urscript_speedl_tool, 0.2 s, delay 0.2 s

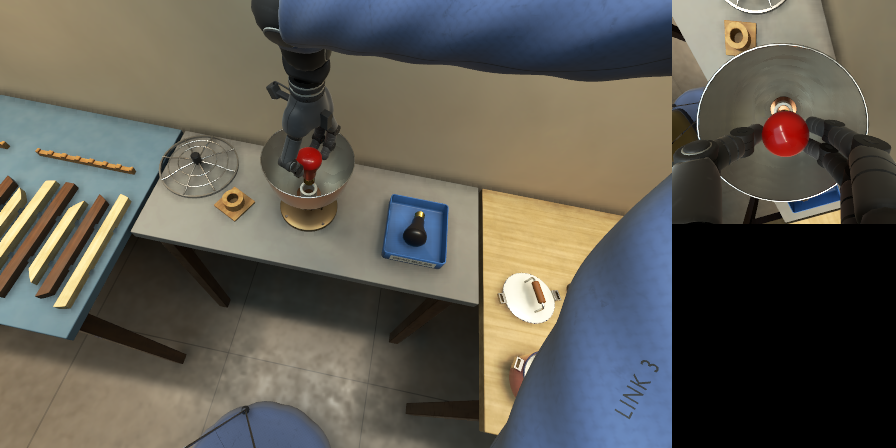R -23 583 467, 1 100 -1, 59 0 81, 48, tips 0 -36 176, 15 36 178, -15 34 178. Base. Camera 779, 5 88 47, 100 -6 0

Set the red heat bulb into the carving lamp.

speedl(in_tool([0.001, 0.001, 0.009, -0.02, 0.01, -0.09]), a=5)
rq_move(199)
set_thumb([0.000, 0.000, 0.000])
set_index([0.000, 0.000, 0.000])
set_middle([0.000, 0.000, 0.000])
set_base([0.000, 0.000, 0.00])
